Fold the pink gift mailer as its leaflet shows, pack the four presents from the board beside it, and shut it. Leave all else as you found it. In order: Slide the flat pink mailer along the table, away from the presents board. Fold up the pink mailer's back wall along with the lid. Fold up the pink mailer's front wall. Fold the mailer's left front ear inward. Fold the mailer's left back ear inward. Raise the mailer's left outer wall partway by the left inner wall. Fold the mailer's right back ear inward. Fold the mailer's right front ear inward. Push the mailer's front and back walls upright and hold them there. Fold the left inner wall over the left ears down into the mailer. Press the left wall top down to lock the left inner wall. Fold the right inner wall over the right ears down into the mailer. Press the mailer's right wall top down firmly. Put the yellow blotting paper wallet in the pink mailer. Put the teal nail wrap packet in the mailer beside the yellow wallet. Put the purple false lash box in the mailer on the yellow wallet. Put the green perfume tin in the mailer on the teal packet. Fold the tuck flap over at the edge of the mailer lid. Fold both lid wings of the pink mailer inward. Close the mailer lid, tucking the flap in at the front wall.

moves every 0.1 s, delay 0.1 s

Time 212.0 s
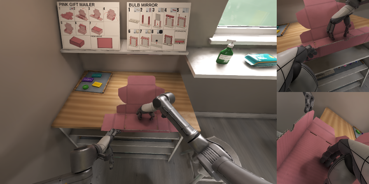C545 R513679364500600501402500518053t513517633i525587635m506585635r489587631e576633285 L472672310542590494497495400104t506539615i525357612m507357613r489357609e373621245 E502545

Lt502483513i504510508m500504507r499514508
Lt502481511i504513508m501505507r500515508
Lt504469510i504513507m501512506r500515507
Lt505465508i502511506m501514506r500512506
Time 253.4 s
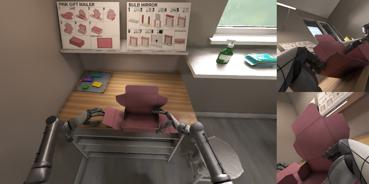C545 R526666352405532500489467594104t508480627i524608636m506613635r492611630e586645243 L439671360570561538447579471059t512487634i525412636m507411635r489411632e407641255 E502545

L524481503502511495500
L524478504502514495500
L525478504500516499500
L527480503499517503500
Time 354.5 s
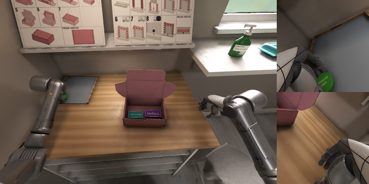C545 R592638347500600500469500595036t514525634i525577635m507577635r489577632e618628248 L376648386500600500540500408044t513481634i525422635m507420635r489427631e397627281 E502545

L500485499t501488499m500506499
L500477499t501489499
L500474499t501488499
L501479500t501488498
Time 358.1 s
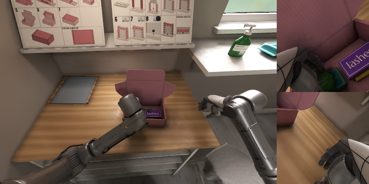C545 R592638348500600500469500595036t514525634i525577635m507577635r489577632e617628249 L496646353500600500497500400043t513481634i525423635m507421635r489427631e431637283 E502545

Lt500488498
Lt500494499i500503499m500503499
Lt500499500i500499500m500500501
L499500499t500501500m500499500r500499500
Li500499500m500499500
Lt500501500i500499500m500499499r500498500
Lt500501500i500499500m500499500r500498500
Lt499505500i500495500m500495500r500494500
Lt499507500i500490500m500492500r500488500
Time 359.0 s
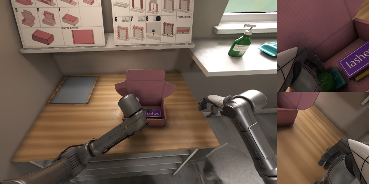C545 R592638347500600500469500595036t514525634i525577635m507577635r489577632e617628249 L496646352500600500497500400048t513483634i525420635m507419635r489425631e431637283 E502545

Lt499505500m500492500r500487500
Lt500502500r500489500
hold
Lr500498500
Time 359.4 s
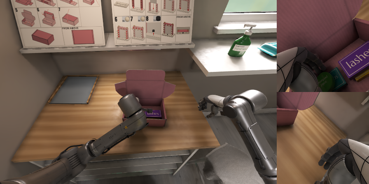C545 R592638347500600500469500595036t514525634i525577635m507577635r489577632e617628249 L496646352500600500497500400062t512489634i525411635m507410635r489411631e431637283 E502545

Lt500499500
L500498499
hold
L499498499
hold
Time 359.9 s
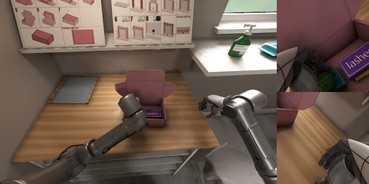C545 R592638347500600500469500595036t514525634i525577635m507577635r489577632e617628248 L496646352500600500497500400061t512488634i525411635m507410635r489410631e431637283 E502545

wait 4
L499499500
hold
hold
hold
R499498499 L499498499
R499494499e500495501 L499495499e499495501
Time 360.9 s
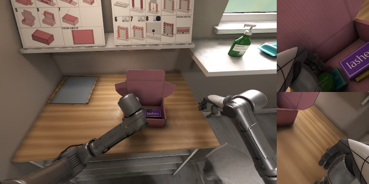C545 R592638347500600500469500595036t514525634i525577635m507577635r489577632e617628248 L496646353500600500497500400061t512488634i525411635m507410635r489410631e431637283 E502545

R499488499e500489501 L499489499e499488501
R499482499e499483501 L499483499e500482500
R499478499e499479502 L499478499e501479501
R499474499e501477503 L499474499e501477502
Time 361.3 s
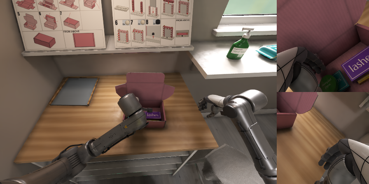C545 R592638347500600500469500595036t514525634i525577635m507577635r489577632e617629249 L496645352500600500497500400061t512488634i525411635m507410635r489410631e431638283 E502545

R499471500e502476504 L499471499e502477504
R499474500e501477503 L499474499e502478502
R499477499e500479502 L499478499e501478501
R499479499e499480500 L499481499e500479500
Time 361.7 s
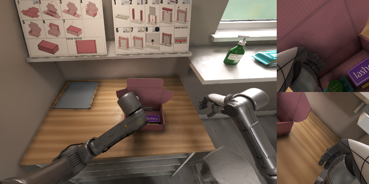C545 R592636348500600500469500595036t514525634i525577635m507577635r489577632e618628249 L496644352500600500497500400061t512488634i525411635m507410635r489410631e431637284 E502545

R499478499e499479501 L499479499e500479501
R499478499e500479501 L499478499e500478501
R499479499e500479501 L499478499e500478501
R499478499e500479501 L499478499e500478501
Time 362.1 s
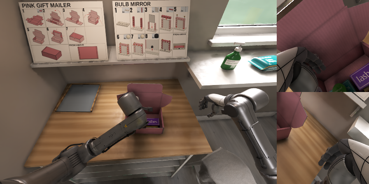C545 R592636347500600500469500595036t514525634i525577635m507577635r489577632e618629249 L496644352500600500497500400061t512488634i525411635m507410635r489410631e431637284 E502545

R499477499e500479502 L499478499e501478501
R499478499e499479501 L499479499e500479500
R499478499e499479501 L499478499e501478501
R499478499e499479501 L499478499e500478501
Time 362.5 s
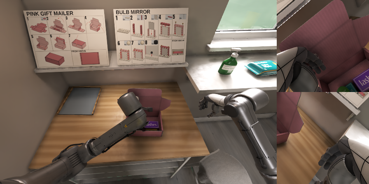C545 R592636347500600500469500595036t514525634i525577635m507577635r489577632e618629249 L496644352500600500497500400061t512488634i525411635m507410635r489410631e431638284 E502545

R499477499e500478502 L499478499e500478501
R499478499e500479501 L499479499e500479500
R499479499e500479501 L499479499e501479500
R498479499e499479501 L499479499e501479501
